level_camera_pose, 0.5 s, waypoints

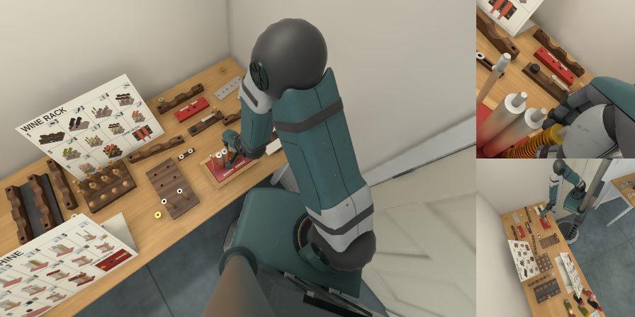R -27 780 347, 0 100 0, -52 0 85, 17, tips 15 29 124, 24 61 125, 6 62 125. Base. Head 18 69. Camera 924, 0 93 36, 100 0 0
R493695337500600500448500585017t500500500i500500500m500500500 B500500500 E500500

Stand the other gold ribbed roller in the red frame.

R493696337500600500448500585003t500504499i500498499m500498499 E499500
